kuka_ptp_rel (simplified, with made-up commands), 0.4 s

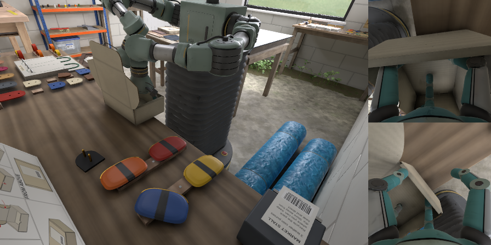R joints 108 17 -114 111 -132 96 41, 515 -83 871, 38 -20 -90, -85 -46 -26, 89, tips 0 -56 147, 49 28 147, -41 20 146. L joints 88 26 -93 96 -124 102 65, 510 93 817, 1 -3 -100, 89 45 0, 62, tips 0 42 146, 28 -15 145, -38 -22 147. Torso joints 262. Base. Camera 866 664 1242, -59 -55 -59, -71 70 6

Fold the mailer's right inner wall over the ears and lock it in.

R: PTP_REL {A1 -0.47, A2 1.29, A3 0.79, A4 0.48, A5 -0.11, A6 -0.56, A7 1.14}
R: GRIP(89.2)
R: SET_middle({middle_x -6.5, middle_y 8.5, middle_z 1.0})
L: PTP_REL {A1 0.02, A2 0.02, A3 0.00, A4 0.09, A5 -0.01, A6 0.01, A7 0.06}
L: GRIP(65.9)
L: SET_index({index_x 9.1, index_y -5.8, index_z 3.0})
L: SET_middle({middle_x 1.0, middle_y 1.0, middle_z 0.5})
